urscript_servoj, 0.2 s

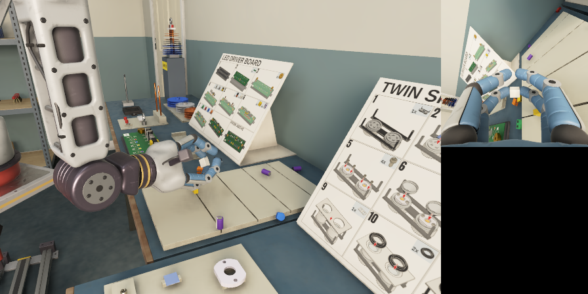R joints 98 45 133 106 79 -33, 471 -475 88, 90 -40 -19, -37 -45 -81, 5, tips 18 -12 145, 18 9 145, -18 16 146, -18 -16 146. Torso joints 361. Base. Camera -45 -692 339, 87 32 -37, 35 -94 0
servoj([1.7118, 0.7927, 2.3265, 1.8427, 1.3772, -0.5780])
rq_move(246)
set_thumb([0.018, -0.012, 0.145])
set_index([0.018, 0.009, 0.145])
set_middle([-0.018, 0.016, 0.146])
set_ring([-0.018, -0.016, 0.146])
set_torso([0.361])
set_base([0.000, 0.000, 0.0000])

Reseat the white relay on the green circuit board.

servoj([1.6484, 0.8253, 2.4063, 2.0803, 1.4919, -0.9865])
rq_move(255)
set_thumb([0.018, -0.005, 0.143])
set_index([0.018, 0.000, 0.141])
set_middle([-0.018, 0.001, 0.140])
set_ring([-0.018, -0.001, 0.140])
